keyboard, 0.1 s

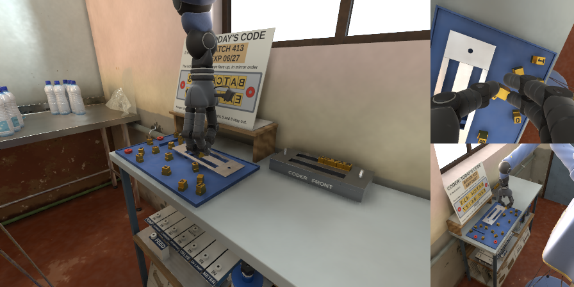R -35 225 548, -1 99 -11, -48 -10 -87, 7, tips 0 -16 176, 15 11 176, -15 17 178. Base. Camera 320, -1 36 93, 100 2 0

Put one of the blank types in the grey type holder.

> d19 r1 w1 e8 x7
